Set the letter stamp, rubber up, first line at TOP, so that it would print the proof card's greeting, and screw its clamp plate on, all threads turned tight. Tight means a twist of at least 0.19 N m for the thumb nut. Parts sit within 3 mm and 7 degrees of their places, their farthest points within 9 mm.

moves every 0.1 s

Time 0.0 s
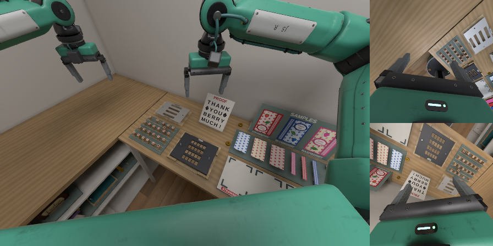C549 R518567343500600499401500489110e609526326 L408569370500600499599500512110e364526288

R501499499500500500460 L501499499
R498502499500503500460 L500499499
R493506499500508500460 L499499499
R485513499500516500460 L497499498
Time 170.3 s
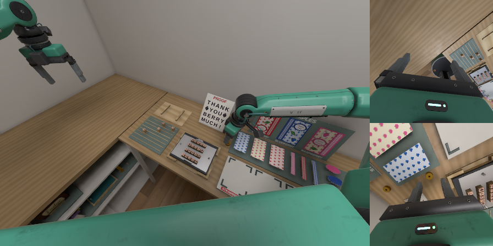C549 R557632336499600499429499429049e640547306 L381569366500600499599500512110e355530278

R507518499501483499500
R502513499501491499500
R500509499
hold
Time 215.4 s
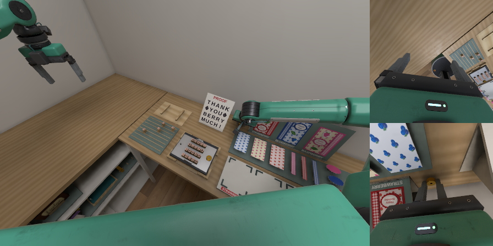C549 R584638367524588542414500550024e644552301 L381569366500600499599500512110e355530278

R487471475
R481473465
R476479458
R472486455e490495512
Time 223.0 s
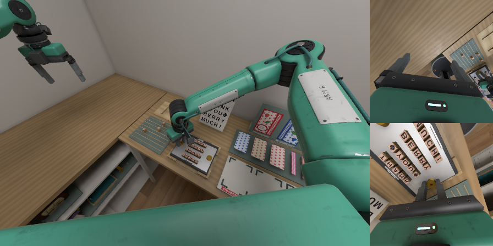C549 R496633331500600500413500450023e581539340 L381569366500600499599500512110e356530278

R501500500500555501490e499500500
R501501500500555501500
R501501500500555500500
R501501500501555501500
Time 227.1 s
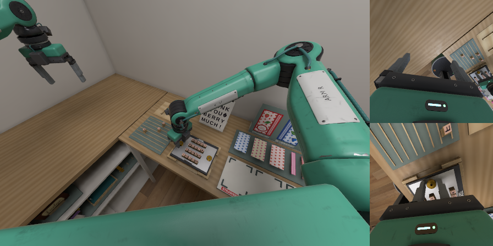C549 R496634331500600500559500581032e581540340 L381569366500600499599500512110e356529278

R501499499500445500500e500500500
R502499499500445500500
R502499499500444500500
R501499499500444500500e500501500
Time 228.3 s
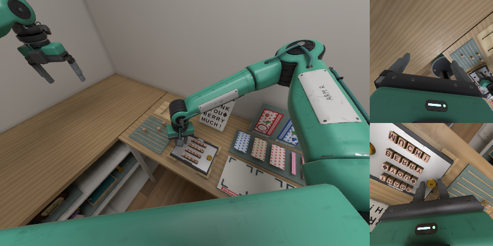C549 R496633331500600500402500480032e581539340 L381568366500600499599500512110e356529278

R501499499500445500500e501503501
R501499499500445500500
R501500499500444500500
R501500499500444499500e498500500
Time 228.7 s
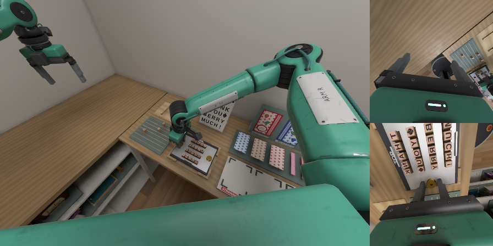C549 R496635331500600500458500409032e581541340 L381570366500600499599500512110e356530278

R501499500500449499500
R500499499500468500500
R501499499500488500500
hold
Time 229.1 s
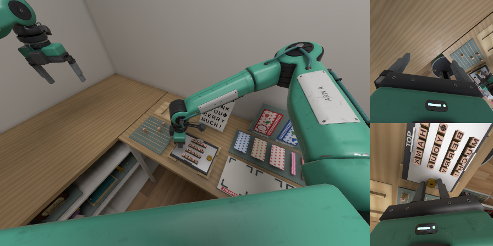C549 R496634331500600500497500400032e581540340 L381569366500600499599500512110e356530278

hold
R501499499500522501484
R501499499500544501500e500500500
R501500499500552500500
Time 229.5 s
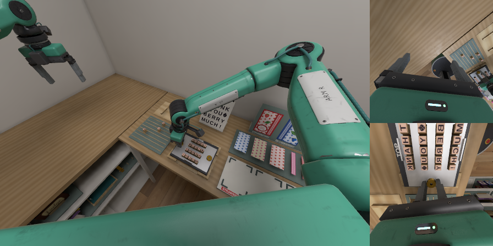C549 R496634331500600500456500410024e581540340 L381569366500600499599500512110e356530278

R501500500500552500500
R501500500500552501500e500501500
R501500499501552500500
R501500499500552500490
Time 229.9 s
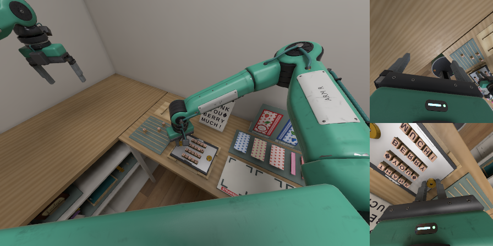C549 R496634332500600500409500458024e581540340 L381569366500600499599500512110e356530278

R501500499500552501500e500501500
R501500499500551501500
R501500499500551501500
R501500499501552501500e499501500
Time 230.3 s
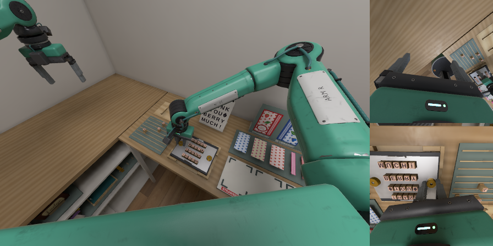C549 R496634331500600499410501543024e581540340 L381569366500600499599500512110e356530278

R500500499501552501500
R500500499501552501500
R500500499500552501500e500500500
R500500500501552501500
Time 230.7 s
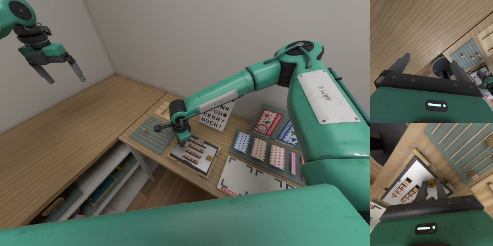C549 R496634331501600499466501594024e580539340 L381569366500600499599500512110e356530278

R500500500501552501500
R500500500501552501500
R500500500501552501500e499499500
R500500500501552501500
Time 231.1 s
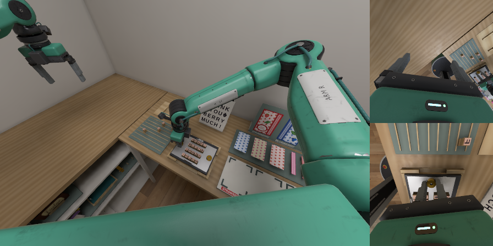C549 R496634331500600499542501591024e580539340 L381569366500600499599500512110e356530278

R500500500501552501500
R500500500501552501500
R501500500501551500500e498499500
R501500500501551500500
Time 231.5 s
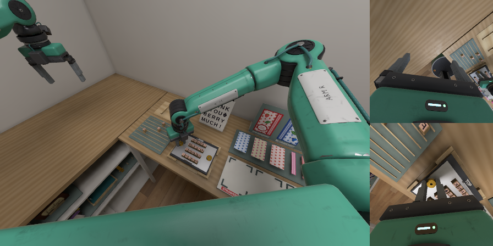C549 R496634331500600499593500536024e581539340 L381569366500600499599500512110e356530278

R501500500501552500500
R501500500501552500500
R501500500501552500500e499501501
R501500500501552500500
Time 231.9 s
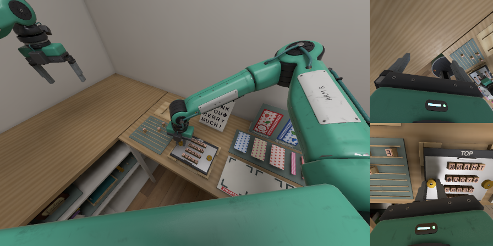C549 R496634331500600500591500459024e581540340 L381569366500600499599500512110e356530278

R501500500501552500500e497498500
R501500500500552500500
R501500500500548500500
R501500500501530501500
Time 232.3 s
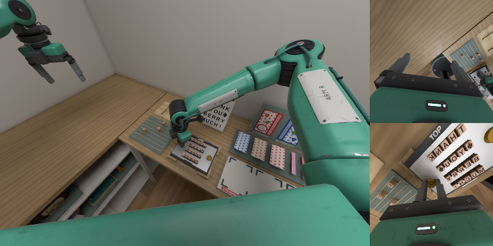C549 R496634331500600500542500409024e580539340 L381569366500600499599500512110e356530278

R501500500500511500500
R501500500500502500500
hold
R501499500500496500510
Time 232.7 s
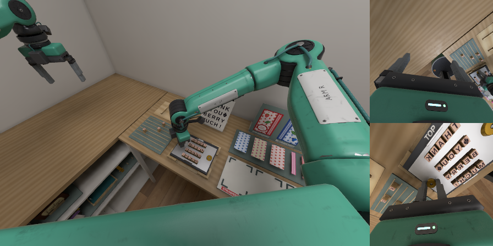C549 R496634331500600499538499407024e580539340 L381569366500600499599500512110e356530278

R501499500501477500508e498498500
R501500499501456500500
R501499499500446500500
R501499499500444500500e500501500
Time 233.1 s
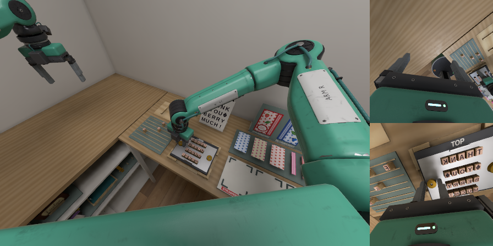C549 R496634332500600500586500449032e580539340 L381569366500600499599500512110e356530278

R501499499500444500500
R501499499500445500500
R501499499500445500500
R501500499500444500500e498499500
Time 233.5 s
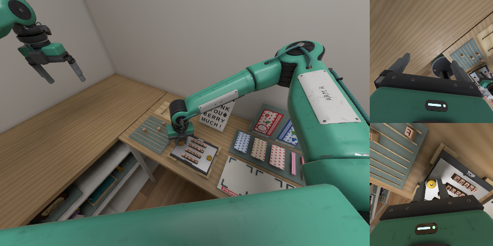C549 R496634332500600500595500530032e581539340 L381569366500600499599500512110e356530278

R501500499500444499500
R501499499500445500500
R501499499500445500500
R502499499500445500500e499500500
